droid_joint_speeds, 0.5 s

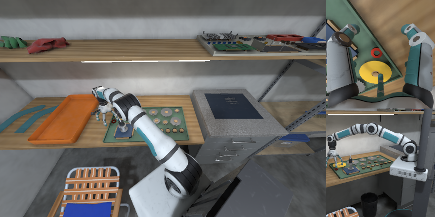R joints -11 60 52 6 69 42, 756 153 76, -4 8 -100, 83 -55 -8, 146, tips 0 -81 147, 77 -25 147, 48 65 147, -47 65 147, -77 -25 147. Torso joints 632. Base. Camera 9 140 781, 57 -42 -71, -59 -81 0

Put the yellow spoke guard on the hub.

[0.22, 0.02, -0.04, -0.15, -0.01, -0.23, 0.10, 0.000, 0.002, -0.001, 0.003, -0.001, -0.002, 0.001, 0.002, -0.002, -0.003, 0.003, -0.002, -0.003, -0.001, -0.002, 0.000, 0.000, 0.000, 0.000]
